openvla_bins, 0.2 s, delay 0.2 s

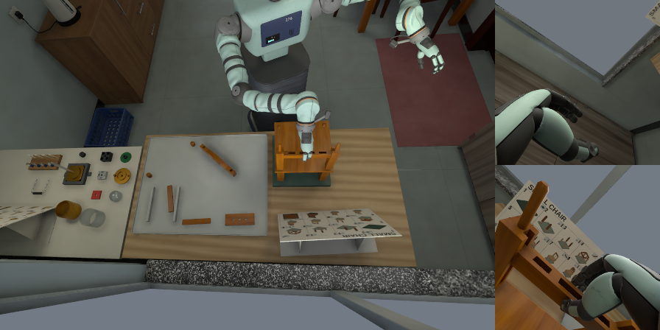R 227 -42 969, 14 40 90, -10 91 -39, 15, tips 13 22 104, 19 50 106, 3 51 105. L 698 -372 974, 45 58 68, -38 -57 73, 43, tips 12 -11 105, 17 -67 106, 4 -67 106. Base. Camera 2007, -12 -37 -92

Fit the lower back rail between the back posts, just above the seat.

130 133 141 128 128 128 2 128 128 128 128 128 128 128 128 128 128 128 128 128 128 128 137 128 128 128 128 128 128 128 128 128 128 128 128
